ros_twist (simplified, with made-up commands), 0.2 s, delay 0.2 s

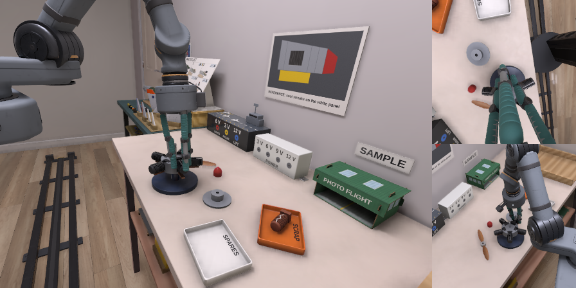R 384 -287 894, -3 -17 -99, -99 -12 5, 30. Base. Camera 20 -674 1155, 74 57 -36, 63 -77 6

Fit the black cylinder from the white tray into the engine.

twist: {linear: {x: 0.000, y: -0.001, z: -0.023}, angular: {x: 0.00, y: 0.00, z: 0.00}}
gripper: {position: 0.000}
cmd_vel: {linear: {x: 0.000, y: 0.000}, angular: {z: 0.00}}
